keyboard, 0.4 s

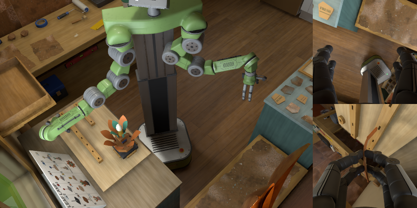R -685 1380 942, -13 64 76, -42 66 -63, 0, tips 19 -7 146, 18 6 146, -18 6 146, -18 -7 145. L 502 1330 1083, 20 98 -5, -48 6 -88, 126, tips 18 74 147, 18 -74 147, -18 -74 147, -18 74 147. Base. Camera 1540, -5 80 60, 100 6 0

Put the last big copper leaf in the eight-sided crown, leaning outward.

R> d11 r4 s4 k2 q14 l7
